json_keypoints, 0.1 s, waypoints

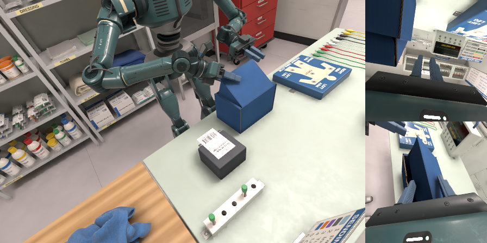R 494 -33 979, 41 71 -56, 84 -7 53, 56. L 459 156 971, 97 1 -26, -1 100 1, 18. Base. Camera 943 -471 1414, -66 29 -70, 56 80 -20
{"right": {"points": [444.4, -119.2, 1046.8, 461.8, -30.8, 958.9, 526.1, -36.0, 999.3]}, "left": {"points": [343.3, 154.1, 1002.6, 459.0, 174.9, 971.6, 459.4, 136.7, 971.2]}, "base": [0.0, 0.0, 0.000]}

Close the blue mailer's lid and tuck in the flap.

{"right": {"points": [442.4, -115.7, 1040.8, 454.2, -27.1, 952.0, 521.6, -32.3, 989.4]}, "left": {"points": [343.8, 154.4, 1002.1, 459.5, 174.8, 971.4, 459.8, 136.6, 970.9]}, "base": [-0.1, 0.3, 0.000]}
